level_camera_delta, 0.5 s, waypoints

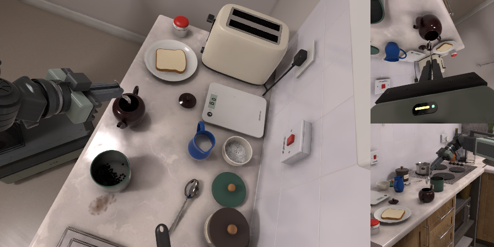R -88 498 327, 57 60 56, -70 -1 71, 7. Camera 703, 15 88 45, 99 -17 0

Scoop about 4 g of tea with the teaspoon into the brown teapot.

R491500381500500500494
